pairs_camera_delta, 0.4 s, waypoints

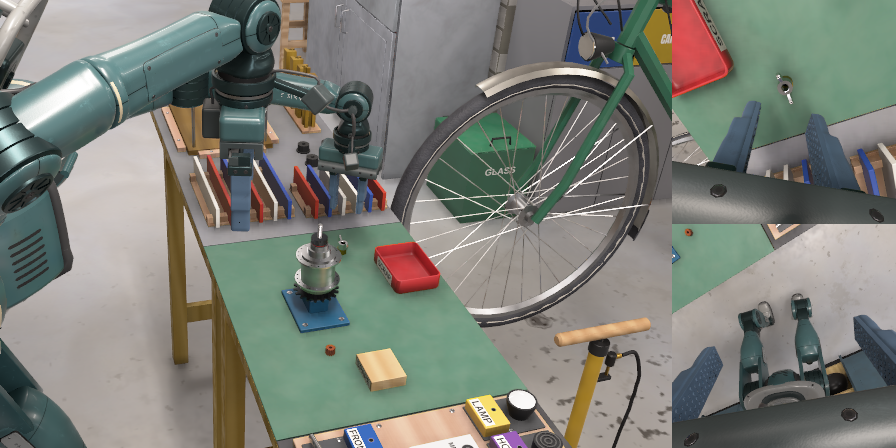R -110 -35 984, -7 85 52, 5 52 -85, 110. L 20 -38 1590, -6 85 52, -96 -19 19, 39. Base. Camera 904, 7 -85 -52

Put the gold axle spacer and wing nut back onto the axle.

R: position x=+0 y=+0 z=+0 | L: position x=-3 y=+47 z=+30 rotation rx=+1.2 ry=-14.0 rz=-8.3 | base forward=+0 left=+0 turn_left=+0.0
